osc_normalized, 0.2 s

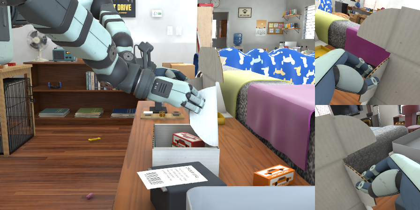R 621 -113 894, 70 56 -45, 63 -78 1, 0, tips 14 32 104, 18 45 106, 4 44 105, -10 44 102. L 625 120 893, 69 -55 -47, -63 -78 -1, 0, tips 14 -32 104, 17 -45 105, 4 -44 106, -10 -43 101. Base. Camera 522 -810 1018, 1 98 -19, 100 -1 0

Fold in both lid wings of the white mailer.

[-0.088, 0.041, -0.060, 0.028, -0.034, -0.061, 1.00, 0.000, 0.000, 0.000, 0.000, 0.000, 0.000, 0.000, 0.000, 0.000, 0.000, 0.000, 0.000, -0.090, -0.041, -0.057, -0.028, -0.035, 0.058, 1.00, 0.000, 0.000, 0.000, 0.000, 0.000, 0.000, 0.000, 0.000, 0.000, 0.000, 0.000, 0.000, 0.000, 0.000, 0.000]
